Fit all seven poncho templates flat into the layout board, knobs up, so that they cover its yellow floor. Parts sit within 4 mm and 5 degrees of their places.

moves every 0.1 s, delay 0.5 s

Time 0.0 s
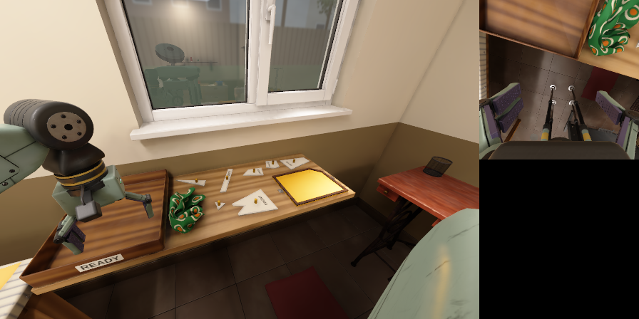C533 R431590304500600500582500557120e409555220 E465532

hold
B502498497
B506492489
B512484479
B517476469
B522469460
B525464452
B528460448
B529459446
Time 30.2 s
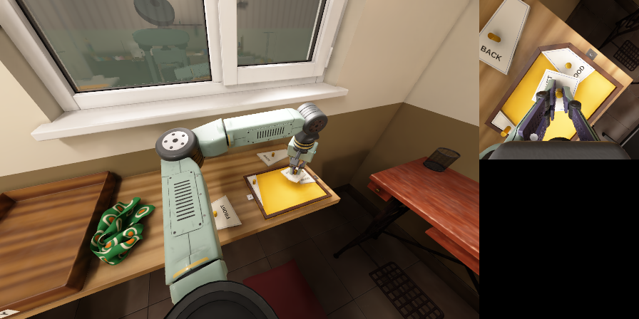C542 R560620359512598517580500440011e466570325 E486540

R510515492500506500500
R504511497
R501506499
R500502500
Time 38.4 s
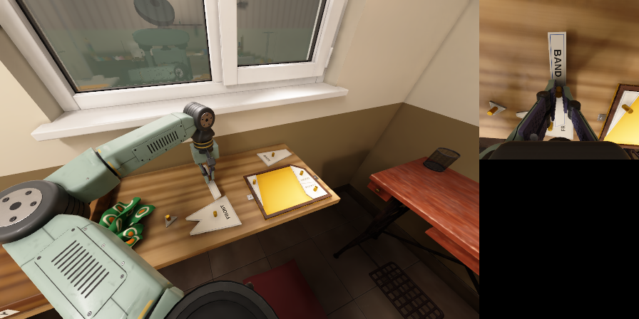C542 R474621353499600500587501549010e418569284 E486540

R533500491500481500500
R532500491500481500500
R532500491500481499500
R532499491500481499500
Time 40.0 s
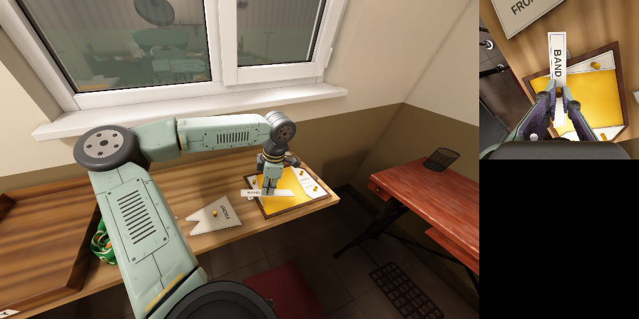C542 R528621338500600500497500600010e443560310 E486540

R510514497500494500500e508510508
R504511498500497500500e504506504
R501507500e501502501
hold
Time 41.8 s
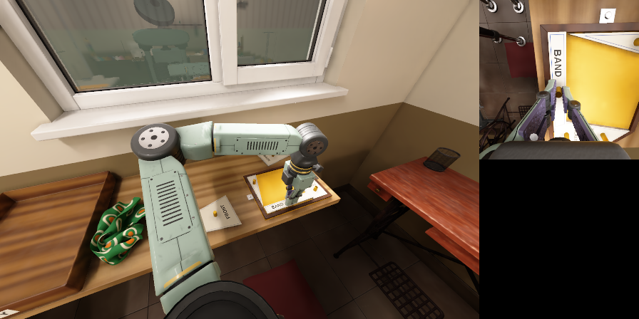C542 R545627333500600500469500595010e455564319 E486540

hold
hold
R500500500500500500510
hold
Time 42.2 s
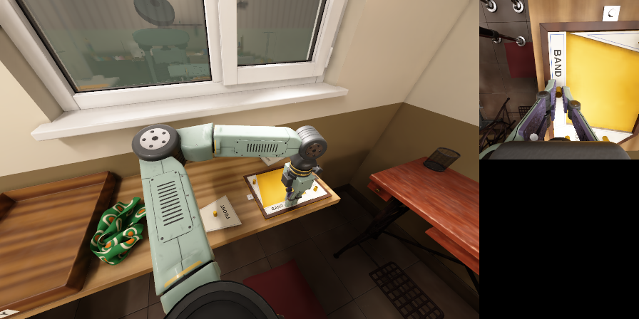C542 R545629333500600500469500595010e455565319 E486540

hold
hold
hold
hold
R498494499500500500510
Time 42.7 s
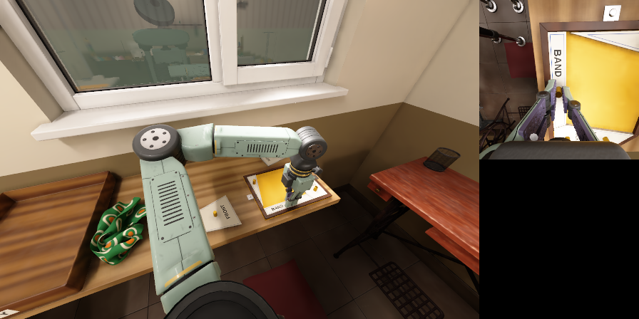C542 R545629333500600500468500595013e455564319 E486540

R494488498
R481482497
R468480495500499500500
R456486493500498500500
R449495492499498500500
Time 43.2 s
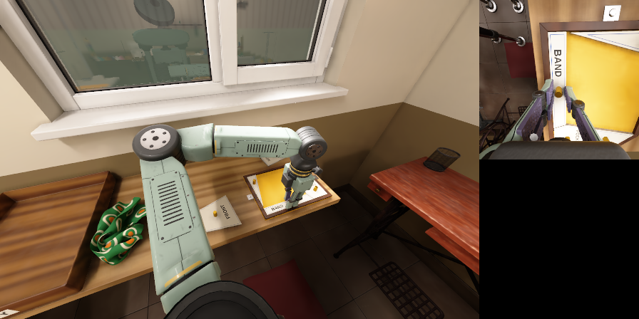C542 R545629333500600500468500595020e455564319 E486540

R445499491499497500500
R446500491
R445500491500498501500
R445500491500498501500
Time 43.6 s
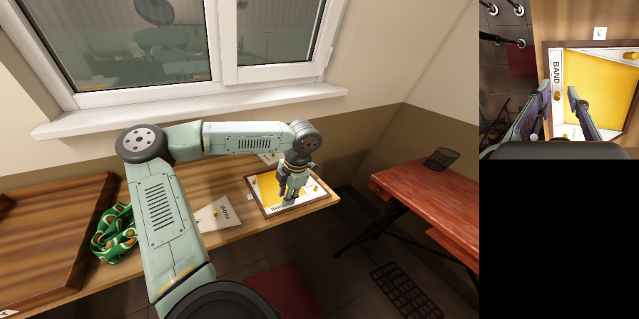C542 R535622331500600500468500595030e444561311 E486540

R445501491500497501500
R447501491
R451502492499498501500
R458503493500498500500e482516461
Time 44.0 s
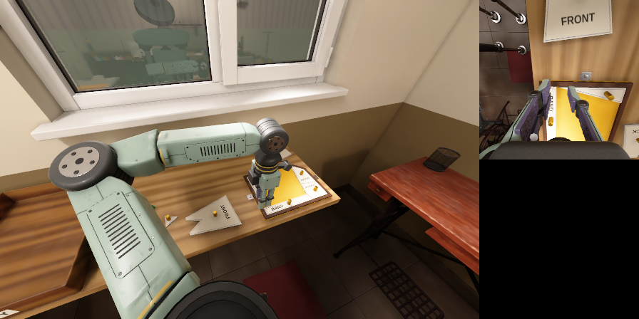C542 R513621327501600500465500594030e425565294 E486540

R470506495
R482507497500499501500
R493506499
R498503500
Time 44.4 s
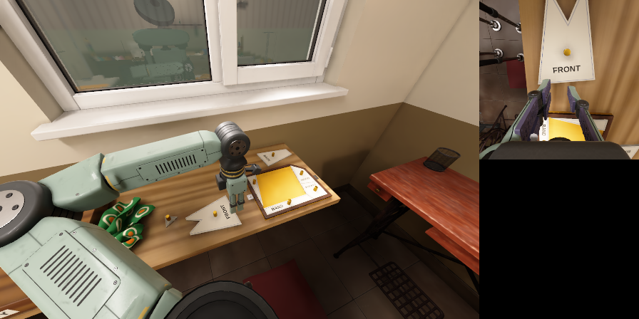C542 R490621323501600500462500592030e413569273 E486540

hold
hold
R500505500
R500510500
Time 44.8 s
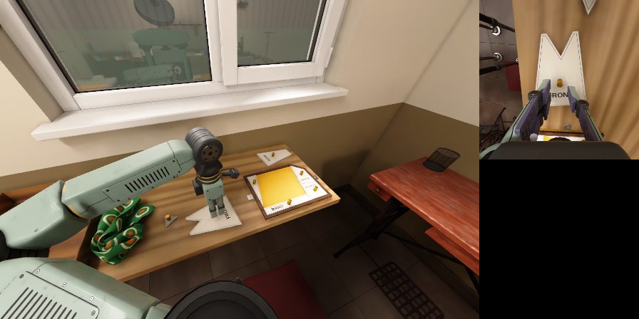C542 R479624322500600500460500592030e409574264 E486540

R500514501
R500514501500500500470
R501511500
R501506500
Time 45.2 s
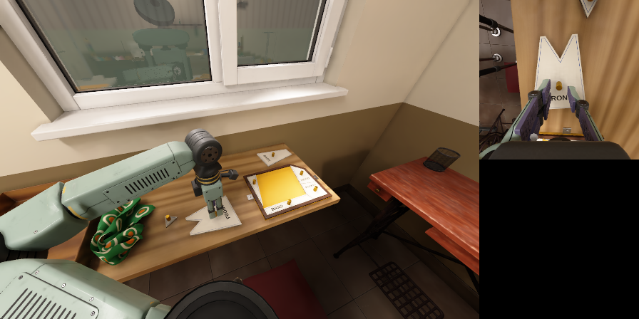C542 R478625322500600500460500592030e409574265 E486540

R500503500
hold
hold
R500494500500501500500
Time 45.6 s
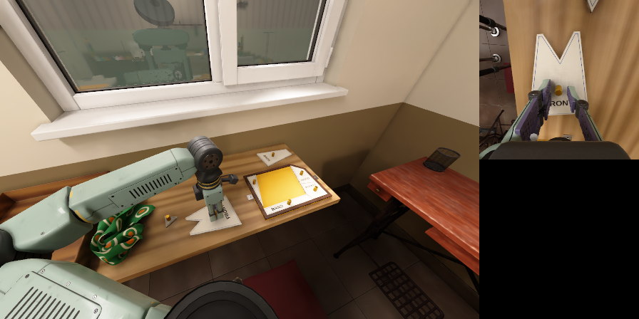C542 R479630322500600500460500592024e409577265 E486540

R502486501500502500500
R508476504500507500500
R513472507500512500500
R518480509500516500500
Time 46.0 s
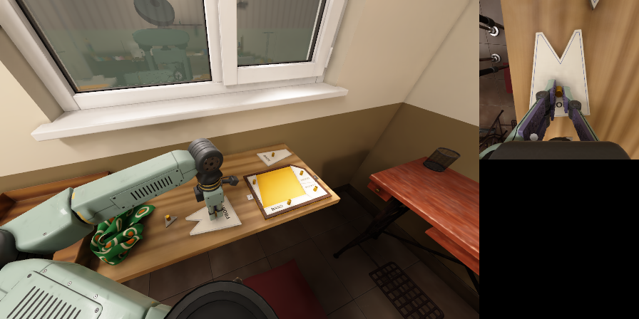C542 R479631322500600500460500592011e409577265 E486540

R520492511500518500500
R522499512500520500500
R522500512500520500500
R522500511500520500500
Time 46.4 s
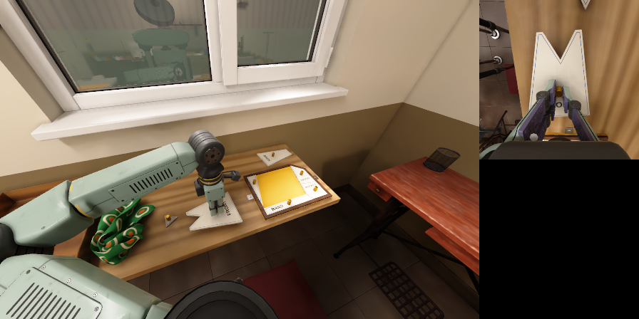C542 R482622323500600500469500595011e410573269 E486540

R522500511500519500500
R522500511500519500500
R522500511500520499500
R522500511500520499500
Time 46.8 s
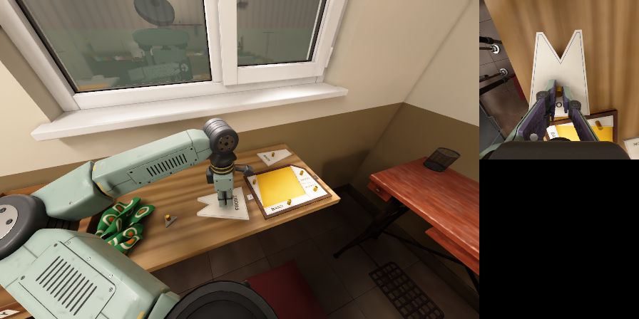C542 R490620328500600500496500600011e415572280 E486540

R522500511501520500500
R522500511501519500500
R521500512500519500500
R521500511500519500500
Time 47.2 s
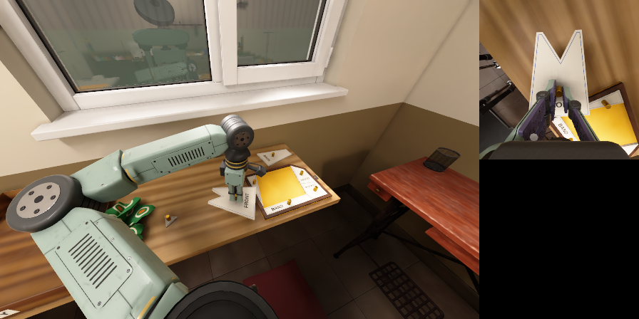C542 R500621332500600500525500597011e421573291 E486540

R521499511501520500500
R521499511501519499500
R521499511500519499500e517495515
R522500511500519500500e518486513
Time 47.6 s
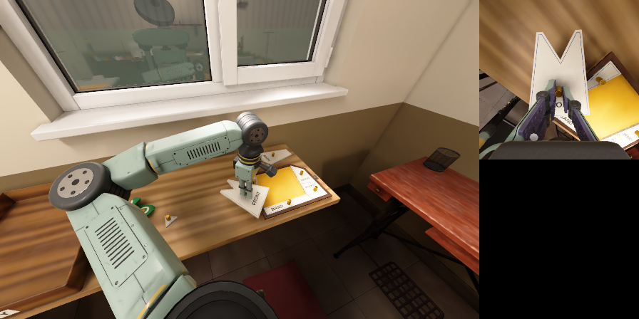C542 R509621337500600500551500586011e428574300 E486540

R522500511501520500500e519488513
R522500511501520500500e519499515
R521500512500519500500
R520503511500518500500
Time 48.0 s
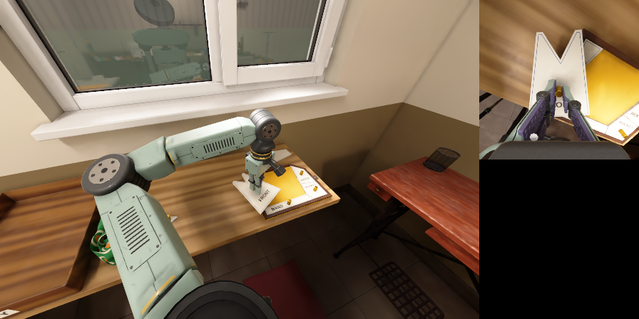C542 R518621342500600500573500568011e435574308 E486540

R517507509500515500500
R512511506500511499500
R507514503500507499500
R503512501
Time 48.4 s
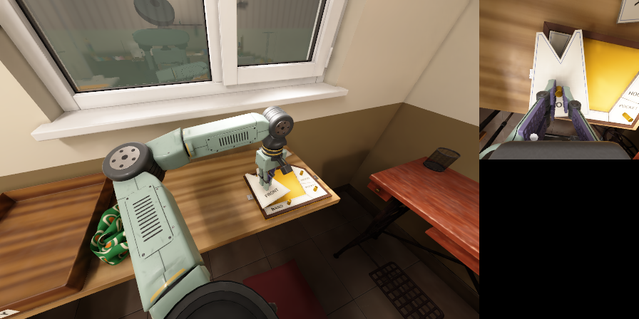C542 R527621347500600500590500544011e444572314 E486540

R501506500
R500502500
hold
hold
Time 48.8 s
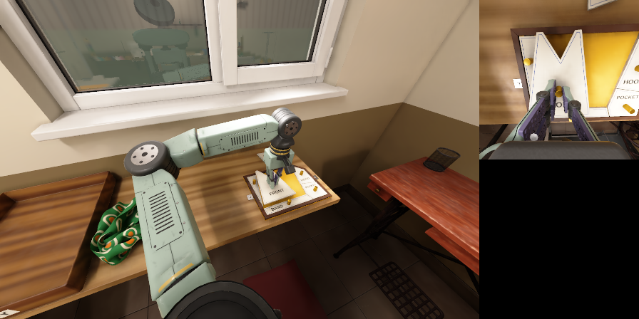C542 R532625350500600500596500528011e448575318 E486540

hold
hold
R500501500
R500502500500499500500
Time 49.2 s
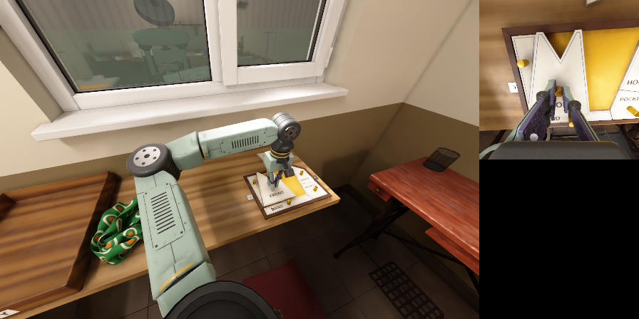C542 R533627350501600500596499528011e448576318 E486540

R500504500
R500504500
R500504499
R500504499
R499503499
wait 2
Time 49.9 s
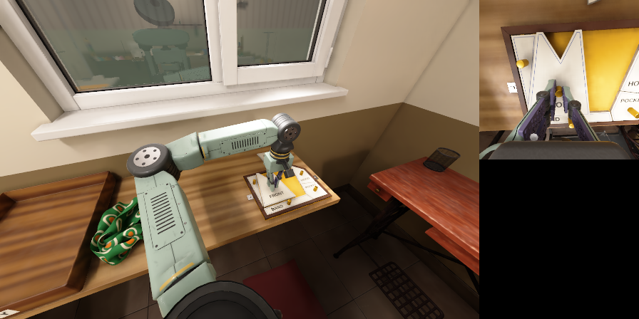C542 R533628350501600500596499528011e448577318 E486540

hold
R500500500500500500510
R500500500501500500509
hold
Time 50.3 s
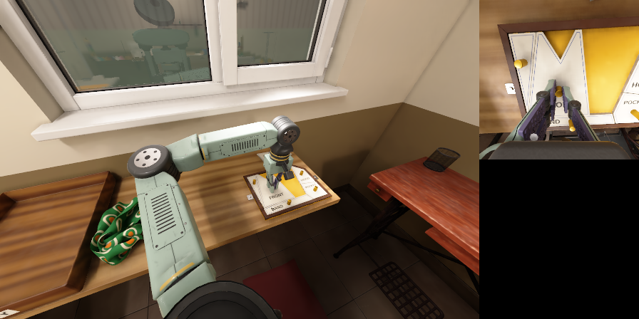C542 R533630349501600500596499529011e448577318 E486540

R500499500
hold
hold
hold
